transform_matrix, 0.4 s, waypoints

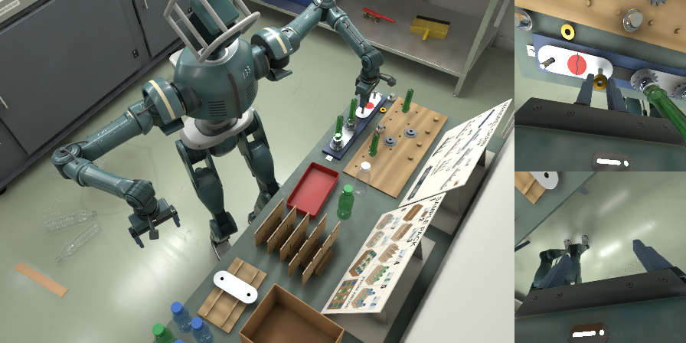R 356 -419 199, 0 0 -100, 0 -100 0, 110. L 233 516 89, 0 0 -100, 35 -94 0, 24. Base. Camera 1091 -471 1350, -52 29 -80, 55 83 -6
right matrix: 1.000 -0.001 0.000 0.356 -0.001 -1.000 0.001 -0.419 0.000 -0.001 -1.000 0.199; gripper: 0.110
left matrix: 0.939 0.345 -0.005 0.233 0.345 -0.939 0.001 0.516 -0.004 -0.003 -1.000 0.089; gripper: 0.024
base: 0.000 0.000 0.000

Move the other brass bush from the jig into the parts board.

left matrix: 0.939 0.345 -0.005 0.317 0.345 -0.939 0.001 0.564 -0.004 -0.003 -1.000 0.077; gripper: 0.014
